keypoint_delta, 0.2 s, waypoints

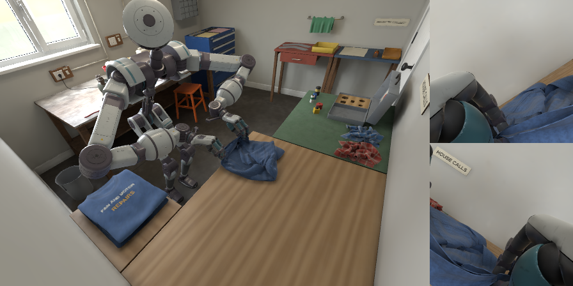R -27 741 796, 55 76 -34, 65 -65 -40, 2, tips 22 49 151, 30 71 154, 6 71 153. L 107 739 955, 46 77 -44, -57 64 52, 4, tips 22 -48 151, 30 -72 153, 6 -74 154. Base. Camera 797, -5 63 77, 100 8 0

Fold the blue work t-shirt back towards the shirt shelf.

R500512500502497500497503504t501507498i500494498m500499500 L502513500503495495498501500t501492497i500505498m500503499 B500500500
